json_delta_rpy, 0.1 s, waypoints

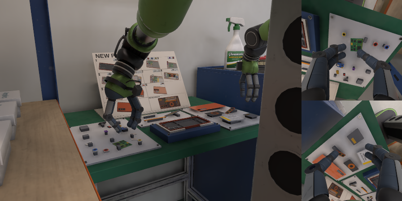R 297 -291 87, 0 0 -100, -87 50 0, 65, tips 0 -42 146, 12 40 147, -12 40 147. L 289 222 56, 1 -7 -100, -18 98 -8, 26, tips 0 22 145, 12 -22 146, -12 -22 146. Base. Camera -282 428 271, 87 -44 -23, -46 -89 -2

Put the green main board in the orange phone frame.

{"right": {"position": {"x": 0.2, "y": 0.5, "z": -0.4}, "rotation": {"roll": 0.0, "pitch": 0.0, "yaw": -0.2}, "grip": 0.52, "thumb": {"thumb_x": 0.0, "thumb_y": -0.3, "thumb_z": 0.0}, "index": {"index_x": 0.0, "index_y": -0.2, "index_z": -0.1}, "middle": {"middle_x": 0.0, "middle_y": 0.3, "middle_z": -0.3}}, "left": {"position": {"x": -0.7, "y": 9.2, "z": -1.9}, "rotation": {"roll": 2.4, "pitch": 0.3, "yaw": 2.9}, "grip": 0.22, "thumb": {"thumb_x": 0.0, "thumb_y": 1.9, "thumb_z": -0.2}, "index": {"index_x": 0.0, "index_y": -1.0, "index_z": 0.0}, "middle": {"middle_x": 0.0, "middle_y": -1.0, "middle_z": 0.0}}, "base": {"forward": 0.5, "left": 0.3, "turn_left": 0.0}}
